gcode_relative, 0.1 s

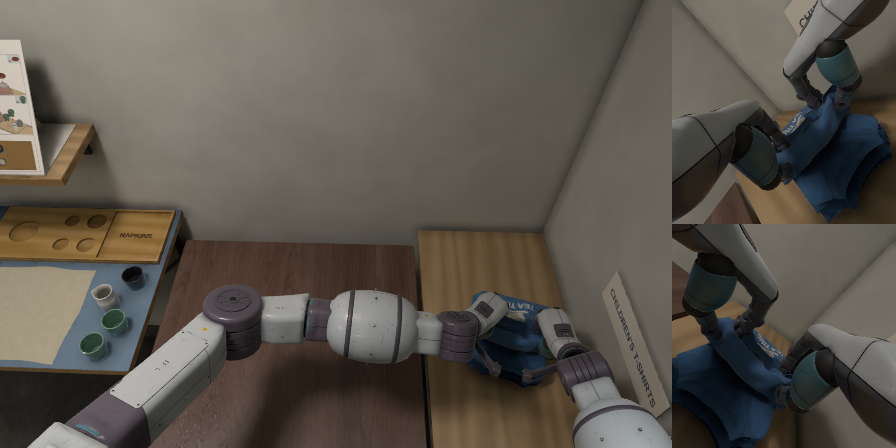R 913 -356 112, 32 2 -95, 87 38 30, 16, tips 21 38 152, 30 73 155, 6 76 154. L 890 -223 110, 31 2 -95, -93 24 -29, 17, tips 22 -37 152, 30 -75 155, 5 -74 154. Base. Camera 167 -221 1218, 57 32 -75, 47 -88 -2

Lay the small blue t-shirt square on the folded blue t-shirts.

T1 G91 G1 X0.0 Y0.0 Z0.0 A0.0 B0.0 C0.0 S40.3
T1 M100 (index) 0.1 1.1 -0.8
T1 M100 (middle) 0.0 1.8 -0.3
T2 G91 G1 X0.0 Y0.0 Z0.0 A0.0 B0.0 C0.0 S40.5
T2 M100 (index) 0.1 -1.1 -0.2
T2 M100 (middle) 0.1 -1.0 -0.1
